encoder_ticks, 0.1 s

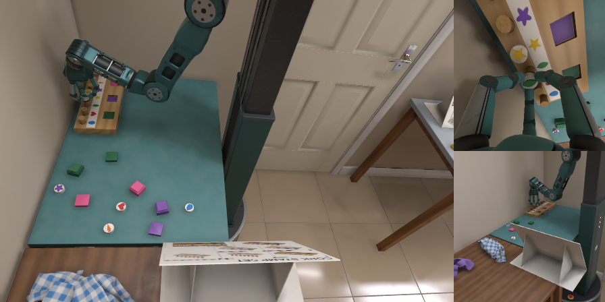R joints 11 17 95 -25 -81 -143, 506 -126 83, 0 0 -100, -63 78 0, 22, tips 0 -19 151, 16 10 152, -18 10 151. Torso joints 709. Base. Camera 129 788 919, -16 -62 -77, -99 5 16
2169,2241,3133,1764,1128,424,22,0,-19,151,16,10,152,-18,10,151,709,0,0,2048

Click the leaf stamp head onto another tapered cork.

2171,2236,3128,1773,1144,412,7,0,6,137,-15,-9,128,12,-7,130,709,0,0,2048
